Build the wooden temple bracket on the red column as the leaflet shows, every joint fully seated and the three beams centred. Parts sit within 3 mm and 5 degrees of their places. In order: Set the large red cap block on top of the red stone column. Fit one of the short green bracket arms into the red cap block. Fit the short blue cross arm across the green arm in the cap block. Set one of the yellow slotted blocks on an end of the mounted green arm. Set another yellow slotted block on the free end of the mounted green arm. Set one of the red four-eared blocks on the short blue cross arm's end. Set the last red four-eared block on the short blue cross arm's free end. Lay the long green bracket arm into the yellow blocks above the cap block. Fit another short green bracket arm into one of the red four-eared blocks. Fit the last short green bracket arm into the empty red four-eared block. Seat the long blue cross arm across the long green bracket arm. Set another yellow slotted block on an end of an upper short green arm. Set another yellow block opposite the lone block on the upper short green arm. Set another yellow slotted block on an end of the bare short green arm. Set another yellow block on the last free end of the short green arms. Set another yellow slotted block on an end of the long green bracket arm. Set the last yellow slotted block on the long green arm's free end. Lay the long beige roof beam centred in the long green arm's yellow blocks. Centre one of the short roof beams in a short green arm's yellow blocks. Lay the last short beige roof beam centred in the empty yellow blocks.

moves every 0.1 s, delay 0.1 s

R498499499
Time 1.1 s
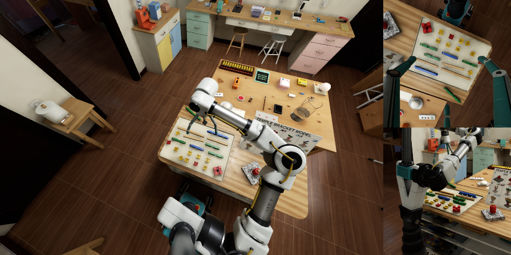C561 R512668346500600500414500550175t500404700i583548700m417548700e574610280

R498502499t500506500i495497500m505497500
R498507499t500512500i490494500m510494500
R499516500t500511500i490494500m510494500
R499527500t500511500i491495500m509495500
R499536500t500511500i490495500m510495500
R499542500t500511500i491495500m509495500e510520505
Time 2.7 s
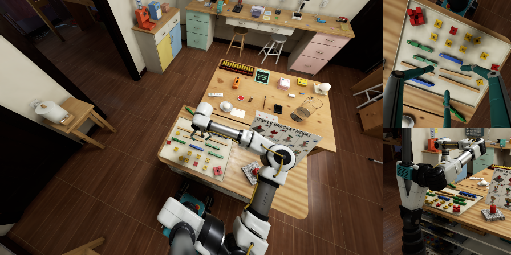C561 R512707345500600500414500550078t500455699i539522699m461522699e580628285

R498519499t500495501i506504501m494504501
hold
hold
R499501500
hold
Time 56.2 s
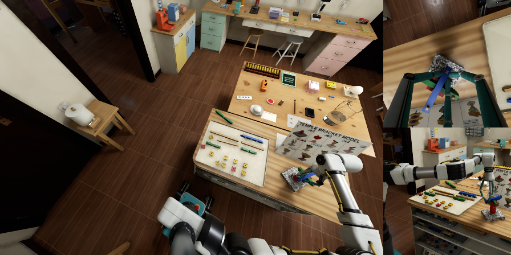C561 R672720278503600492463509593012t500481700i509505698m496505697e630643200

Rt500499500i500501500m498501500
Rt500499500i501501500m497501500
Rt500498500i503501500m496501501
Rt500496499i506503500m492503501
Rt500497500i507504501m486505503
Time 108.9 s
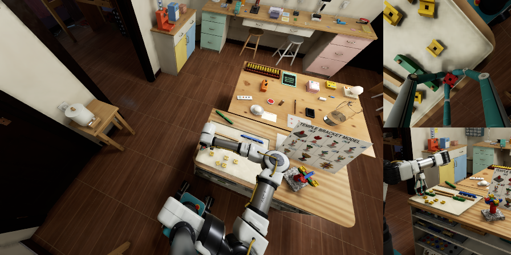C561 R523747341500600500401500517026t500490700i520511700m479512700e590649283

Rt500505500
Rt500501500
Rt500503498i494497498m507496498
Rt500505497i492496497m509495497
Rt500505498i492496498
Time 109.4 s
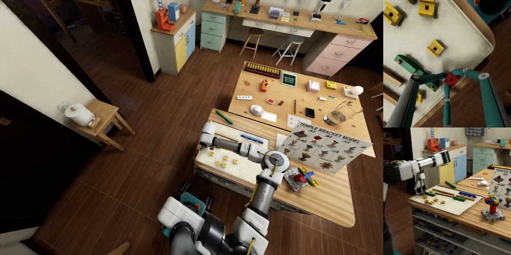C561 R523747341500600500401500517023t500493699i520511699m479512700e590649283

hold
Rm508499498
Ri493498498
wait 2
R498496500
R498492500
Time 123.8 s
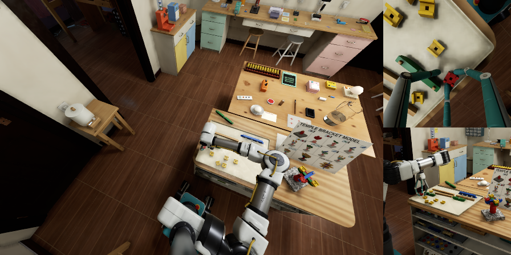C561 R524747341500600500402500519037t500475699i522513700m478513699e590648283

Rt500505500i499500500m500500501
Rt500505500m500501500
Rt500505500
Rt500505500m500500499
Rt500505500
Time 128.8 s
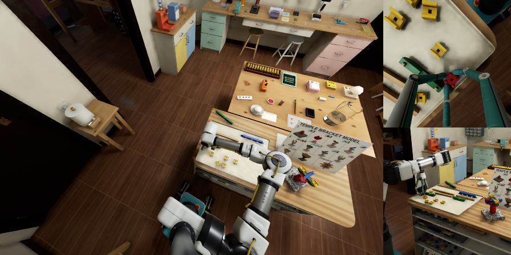C561 R525746341500600500402500519029t500491699i522512700m476513699e591648282

Ri502502500m497503500
Rt500496500i498499500m501500500
R499497500i497498500m503499500
R499493500i497498500m504498500
R498483500m504498500
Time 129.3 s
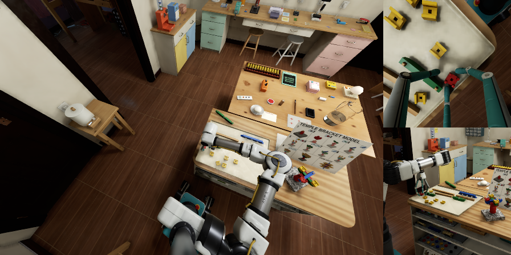C561 R525746341500600500402500519049t500472700i527515700m471517700e591648282

R498475499m504498500
R498472499i499500500
R499474499e501484497
R499482500
hold
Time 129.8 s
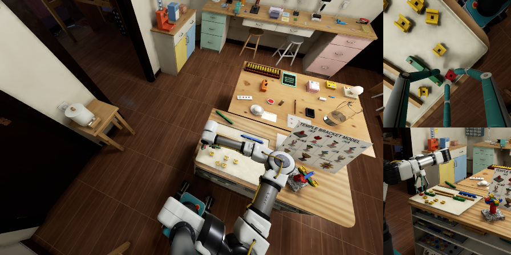C561 R525738341500600500402500519043t500472700i524514700m476514699e592643281

hold
R499498500
hold
hold
R497502500
R495506501500501500500
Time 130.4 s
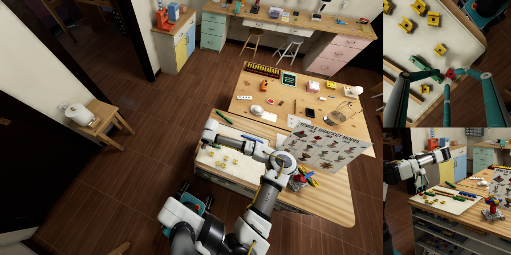C561 R525736341500600500402500519043t500472700i524514700m476514699e591642281

R494514502
R494520502
R496524501
R497525500
R498519500
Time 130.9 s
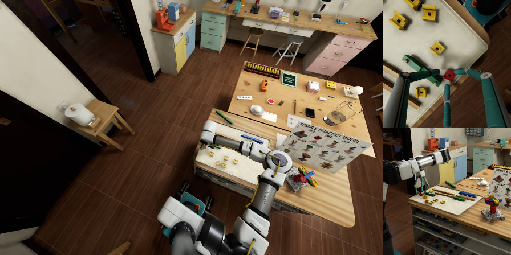C561 R524744341500600500402500520043t500472700i524514700m476514699e590646283

R499513500
R499507500
hold
hold
Rt500503500i497498500m502498500
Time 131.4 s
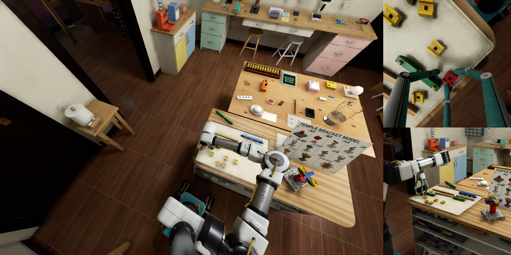C561 R524747342500600500402500520043t500472700i524514700m476514699e590649283

Rt500505500i495497500m504497500
Rt500505500i495497500m504497500
Rt500505500i495497500m504498500
Rt500505500i499500500m501500500
Rt500505500
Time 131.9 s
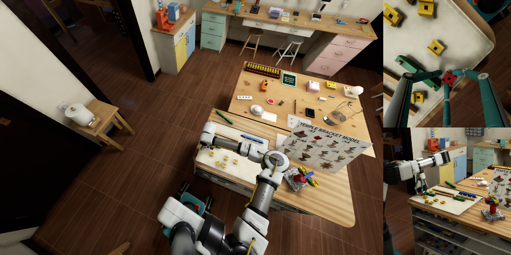C561 R524747342500600500402500520031t500480700i520511700m479511700e590649283

Rt500505500
Rt500505500
Rt500505500
Rt500505500
Rt500501500i498499500
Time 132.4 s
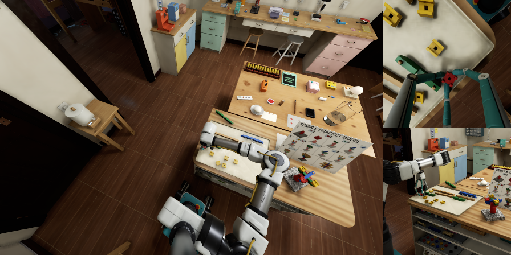C561 R524747342500600500402500520027t500488700i520512700m479512700e590649283

Rt500503498i493496498m507496498
Rt500504498i491495497m508495498
Rm508496498
Rm508498498
hold
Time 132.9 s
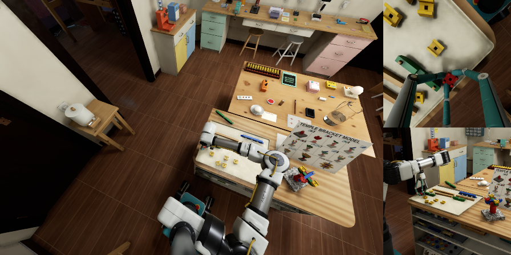C561 R524747342500600500402500520023t500490698i519510699m480510699e590649283

hold
R499496499
R499492499i492498498
R499481499
R498472500
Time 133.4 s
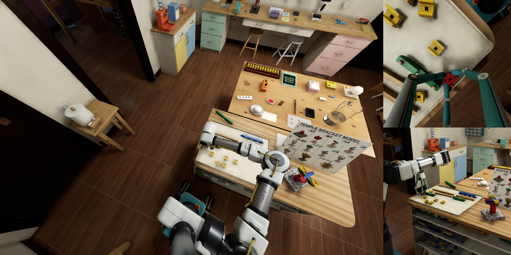C561 R524746341500600500402500520023t500490698i519510699m480511699e590648283

R498469500e501482497
R498473500
R499481500
hold
hold
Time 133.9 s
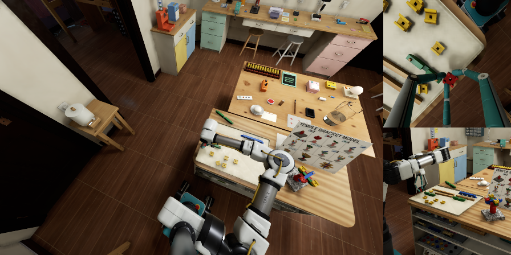C561 R524737342500600500402500520023t500490698i519510699m480511699e590643282

hold
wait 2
R505497497500501500500
R514495494500503500500
R531492488500505500500
R546489483500508500500t500502500i492498498m509498498e536493470
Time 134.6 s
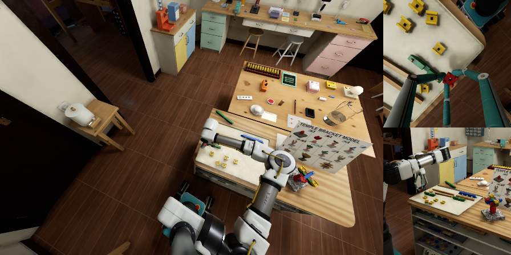C561 R526736341500600500402500521023t500490698i519510699m480511699e593642280

R558486479500510500500e543491461
R565485476500511500500e546491454
R568484475500511500500e545491450
R570483475500511500500i492499498e542492448
R570483474499511500500e539492446
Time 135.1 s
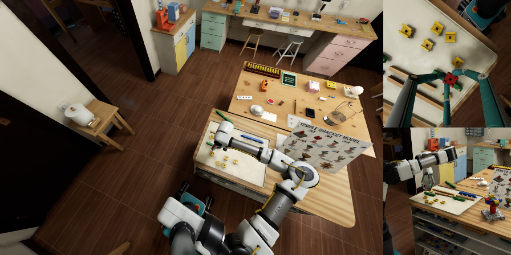C561 R548731333499600501406499534023t500490699i519510699m480511699e610638263

R570483475499512500500e536495445
R570484474499512500500e533497444
R570484475500512500500e529499445
R570483475500511500500t500501499e525498446
R570483475500511500500e522500447
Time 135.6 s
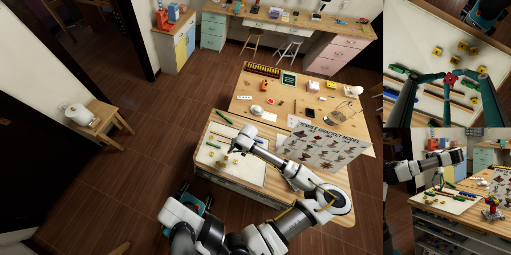C561 R573725324499600500412499547023t500490699i519511699m480511699e620636246

R570483475500511500500e519501448
R570483474500512500500e516502450
R570483474500512500500m509498497e513502453
R569483474500512500500e510503458
R569483475500512500500e508503461
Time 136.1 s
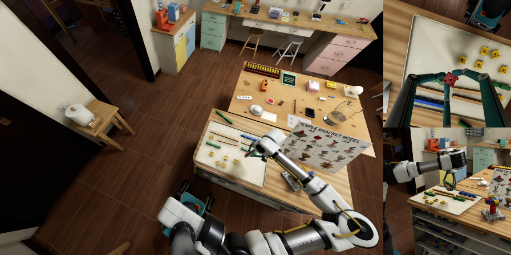C561 R600719315498600501420498559023t500490698i519511699m480511699e627636226

R570483475499512500500e507504463
R570483475500511500500e505504467
R570483474500511500500e504505470
R570483474500511499500e503504475
R570483474500512499500e502503480
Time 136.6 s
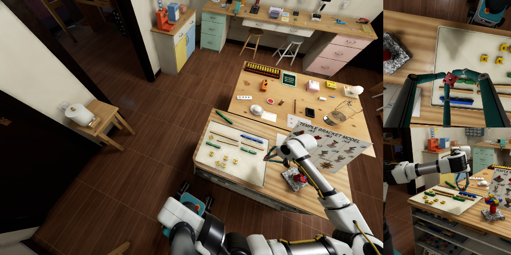C561 R627713305497600502430497571023t500490698i519511699m480511699e629637212

R570484475500512499500e501501485
R570484475500512500500
R570487475500512500500t500501500
R570490474500512500500
R571494474500512499500
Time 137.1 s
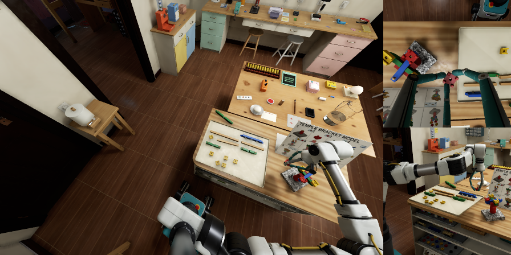C561 R657707295497600502443496582023t500490699i519511699m480511699e629638206

R571496473500512499500e500502507
R569498474500511499500e499501514
R565501475500511499500e499502520
R554506480500509499500e499506522
R541512485500507499500e499507521
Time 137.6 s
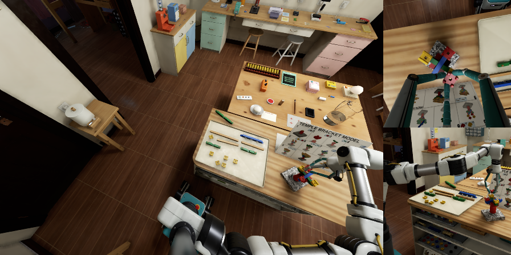C561 R681707286497600503455496589023t500490699i519511699m480511699e629639209

R525514490
R512513495
R504508497500501499500
hold
hold
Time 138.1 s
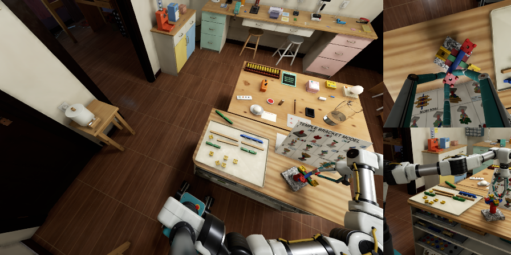C561 R692712282497600503460496592023t500490699i519511699m480511699e629641213

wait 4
R497498499
hold
hold
hold
R498499500
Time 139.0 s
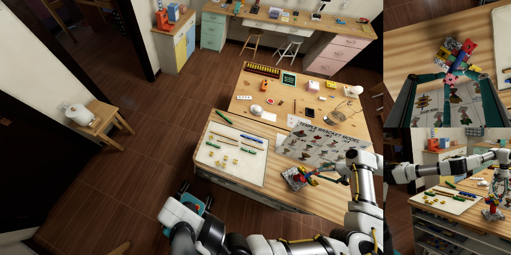C561 R692712282498600503461497592023t500490699i519511699m480511699e629641213

R498501500499499500500
R498502500
R498502500
R498502499
R498502499
R498503499
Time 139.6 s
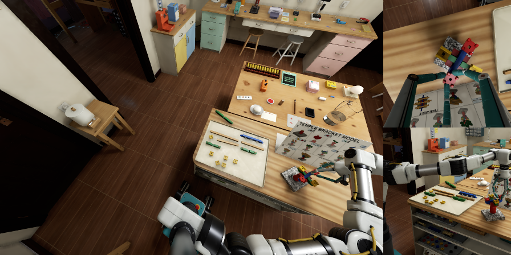C561 R692714282498600502460497592023t500490699i519511699m480511699e629641214

hold
R498501499
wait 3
R498499500
R498500500
R498501500
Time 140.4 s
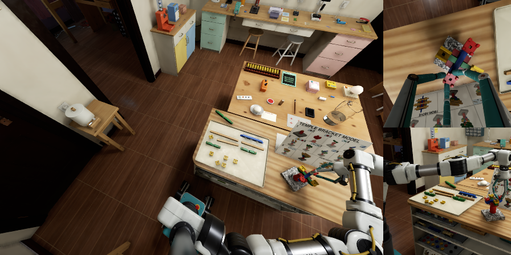C561 R692715282498600502460497592023t500490699i519511699m480511699e629642213

R498502499m509499498
hold
Rt500501500i494498499m507499499
R499499499500501500500t500501500i498499500m502499500
Rt500499500i500501500m499500500
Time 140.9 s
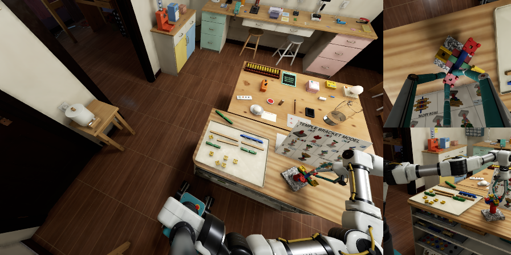C561 R692716282498600502460497592024t500490699i519511700m480511699e629642213

Rt500498500i501501500
Rt500497500i501501500m499501500
Rt500497500i502501500m498501500
Rt500493500i504503500m495503500
Rt500486500i506504499m493504500
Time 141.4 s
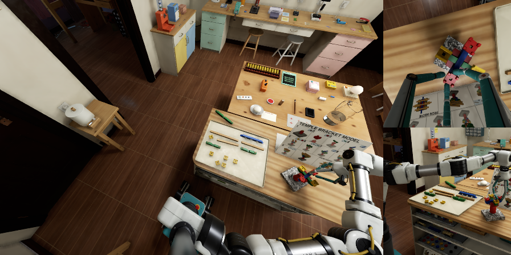C561 R693716282497600502461497592030t500486699i522512700m478512699e629642214

Ri503502499m496503500
Ri500500499m500501500
Ri498499500m502499500
R497496499m503498500
R497493499t500499501
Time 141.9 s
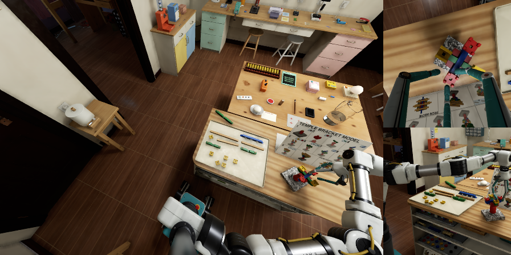C561 R693716282497600502461497592044t500473699i524514699m474515699e629642214

R497485499499500499500
R498478500499500498500
R498475500
R498477500499500498500
R498484499
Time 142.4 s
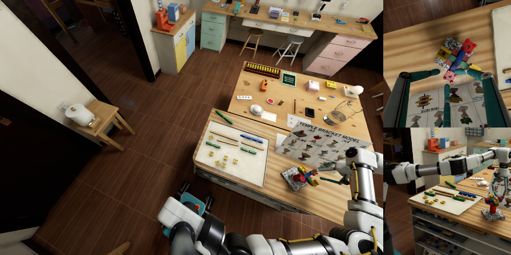C561 R692710282499600501461499592043t500472700i524514699m476514699e629640214

R498490500499500499500
hold
hold
hold
hold
R492498503
